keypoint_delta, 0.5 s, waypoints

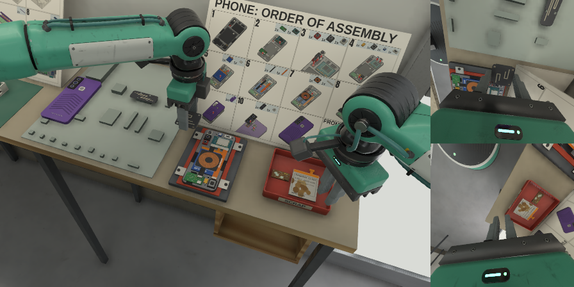R 222 484 299, 0 100 0, -37 0 93, 13. L -38 530 525, -1 100 0, 30 0 95, 49. Camera 594, 3 77 64, 100 -5 0

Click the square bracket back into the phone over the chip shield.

R500500500 L573514464499499490505499509
